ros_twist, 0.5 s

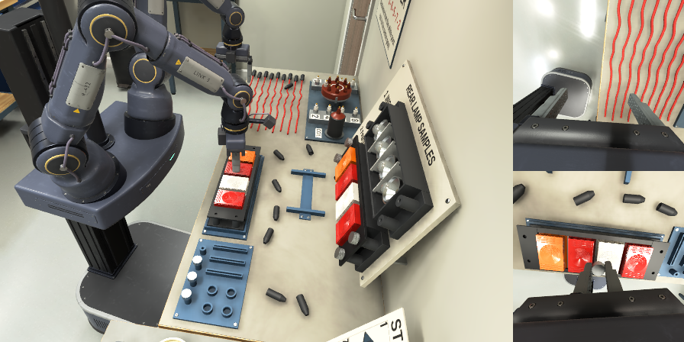R 404 23 115, 0 -1 -100, 36 -93 1, 21. L 229 459 130, 0 0 -100, 99 16 0, 104. Base. Camera 681 -679 773, -22 71 -67, 95 31 2

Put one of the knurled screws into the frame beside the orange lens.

right_twist: {linear: {x: 0.005, y: 0.227, z: -0.004}, angular: {x: 0.01, y: 0.01, z: 0.20}}
right_gripper: {position: 0.000}
left_twist: {linear: {x: 0.000, y: 0.000, z: 0.000}, angular: {x: 0.00, y: 0.00, z: 0.00}}
left_gripper: {position: 0.104}
cmd_vel: {linear: {x: 0.000, y: 0.000}, angular: {z: 0.000}}
